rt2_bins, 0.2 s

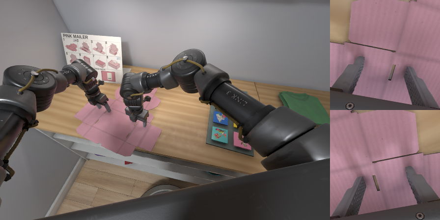R 527 65 18, 4 6 -100, -56 -83 -7, 65. L 664 270 17, -3 -5 -100, -56 -83 6, 65. Head -10 53. Camera 122 -13 643, 59 -10 -80, -17 -98 0

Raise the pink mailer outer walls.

0 128 125 127 127 128 130 104 127 127 127 127 128 130 105 128 128
